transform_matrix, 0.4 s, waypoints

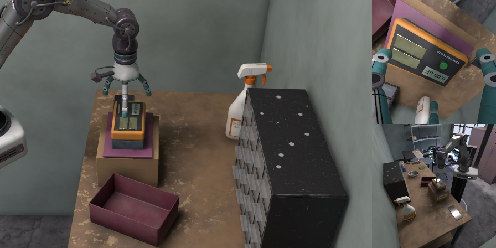R 386 -196 226, 1 0 -100, 71 70 0, 119, tips 0 -69 123, 60 34 123, -60 34 123. Camera -407 -1090 1056, 61 51 -61, 68 -73 6
matrix: -0.704 0.710 0.006 0.386 0.710 0.704 -0.004 -0.196 -0.007 0.001 -1.000 0.226; gripper: 0.119; thumb: 0.000 -0.069 0.123; index: 0.060 0.034 0.123; middle: -0.060 0.034 0.123

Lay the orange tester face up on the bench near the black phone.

matrix: -0.704 0.710 0.005 0.348 0.710 0.704 -0.004 -0.246 -0.006 0.001 -1.000 0.225; index: 0.060 0.035 0.123; middle: -0.060 0.035 0.123
